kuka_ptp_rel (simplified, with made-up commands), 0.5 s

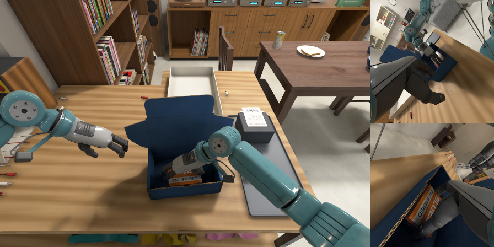R joints 37 13 -46 89 54 -70 -57, 446 3 32, 20 2 -98, -12 99 0, 96, tips 15 -14 122, 21 110 122, 4 107 124. L joints 43 55 -38 110 87 -72 -52, 440 221 162, 18 1 -98, -6 100 0, 60, tips 16 -10 125, 21 -84 125, 4 -84 125. Torso joints 341. Base. Head 0 46. Camera 137 0 598, 70 0 -72, 0 -100 0

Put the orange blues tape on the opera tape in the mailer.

R: PTP_REL {A1 1.72, A2 2.26, A3 4.19, A4 11.71, A5 -0.72, A6 -8.86, A7 10.46}
R: SET_thumb({thumb_x -0.5, thumb_y -14.4, thumb_z -3.8})
R: SET_index({index_x 0.0, index_y 15.8, index_z -5.4})
R: SET_middle({middle_x 0.0, middle_y 5.3, middle_z -2.1})
L: PTP_REL {A1 0.05, A2 -0.04, A3 -0.03, A4 0.08, A5 -0.08, A6 -0.03, A7 0.13}
L: GRIP(59.9)
